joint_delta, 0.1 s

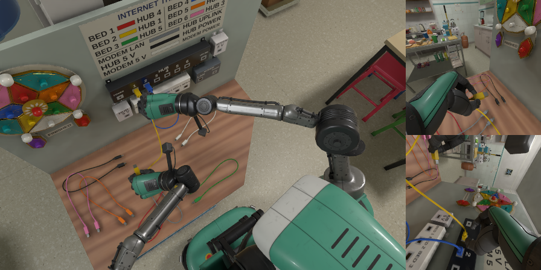R joints 157 -1 -141 81 -152 -4 -117, 650 124 372, 86 7 -51, -3 100 9, 15, tips 16 25 123, 16 64 125, 6 45 62, -11 43 56, -22 42 51. L joints 140 53 -120 130 65 -105 163, 495 252 228, 54 2 -84, -9 -99 -9, 3, tips 16 -34 124, 16 -60 125, 6 -45 63, -10 -43 55, -22 -42 51. Torso joints 191. Base. Camera 237 262 1099, 28 -29 -92, -55 -83 9

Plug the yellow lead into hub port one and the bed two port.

R555522509568518509518495t499504501i500501500m500497506r500499504l500499503 L499499500499500500500497t502488496i502512496m500500500r500500500l501500501 B500500500
